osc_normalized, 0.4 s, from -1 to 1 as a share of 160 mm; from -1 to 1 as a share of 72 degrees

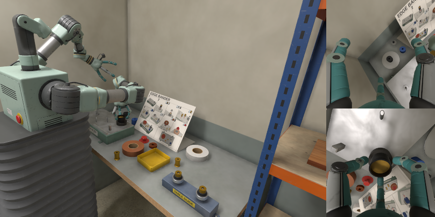R 536 36 926, 1 1 -100, 100 -2 1, 63, tips 0 -40 146, 34 21 146, -34 19 146. L 625 232 1182, 71 -41 -57, -50 -87 0, 142, tips 0 82 147, 71 -41 147, -71 -41 147. Base. Camera -314 -906 1486, 76 54 -36, 59 -81 5

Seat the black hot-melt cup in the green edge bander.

[-0.002, 0.000, 0.058, 0.000, 0.006, -0.001, 0.09, 0.000, -0.007, 0.004, 0.000, 0.000, 0.000, 0.000, 0.000, 0.000, 0.000, 0.000, 0.000, 0.000, 0.000, 0.000, -1.00, 0.000, 0.000, 0.000, 0.000, 0.000, 0.000, 0.000, 0.000, 0.000, 0.000, 0.000, 0.000]
